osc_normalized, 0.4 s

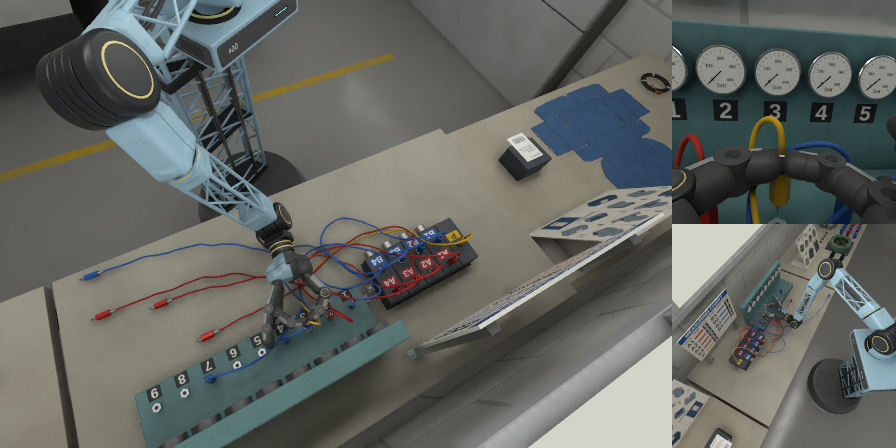R 711 -490 131, 82 -58 -1, -58 -82 1, 0, tips 0 -14 159, 30 94 177, 0 9 161, -30 94 176. Base. Camera 796 -588 907, -19 40 -89, 84 54 6

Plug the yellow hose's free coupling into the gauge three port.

[0.005, 0.002, -0.074, 0.017, -0.003, -0.001, 1.00, 0.000, 0.000, 0.000, 0.000, 0.001, -0.007, 0.000, -0.006, 0.000, 0.000, 0.000, 0.000, 0.000, 0.000, 0.000]
